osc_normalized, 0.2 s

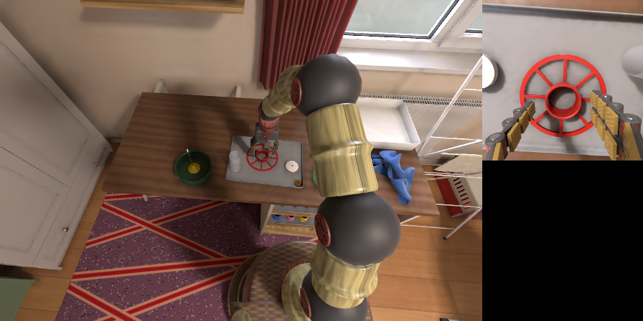R 602 101 59, 0 0 -100, 0 100 0, 82. Camera 45 194 926, 50 1 -86, 2 -100 0

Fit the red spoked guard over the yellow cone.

[0.007, 0.005, -0.091, 0.001, -0.008, 0.001, 0.20]
